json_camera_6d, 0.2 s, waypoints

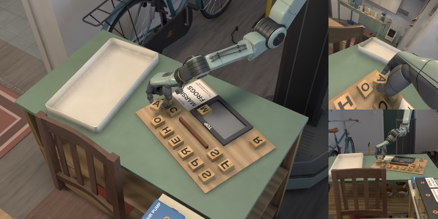R -28 -28 1694, -15 73 66, -84 -45 30, 17, tips 19 31 149, 21 81 150, 8 54 76, -13 51 68. Camera 2130, -6 -66 -75
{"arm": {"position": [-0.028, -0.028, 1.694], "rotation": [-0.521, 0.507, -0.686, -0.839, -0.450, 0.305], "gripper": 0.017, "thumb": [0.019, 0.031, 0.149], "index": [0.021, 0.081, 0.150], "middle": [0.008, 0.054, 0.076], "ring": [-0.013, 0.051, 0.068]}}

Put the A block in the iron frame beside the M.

{"arm": {"position": [-0.007, -0.026, 1.689], "rotation": [-0.287, 0.631, -0.721, -0.951, -0.281, 0.132], "gripper": 0.002, "thumb": [0.020, 0.042, 0.147], "index": [0.022, 0.071, 0.148], "middle": [0.008, 0.054, 0.076], "ring": [-0.013, 0.051, 0.068]}}
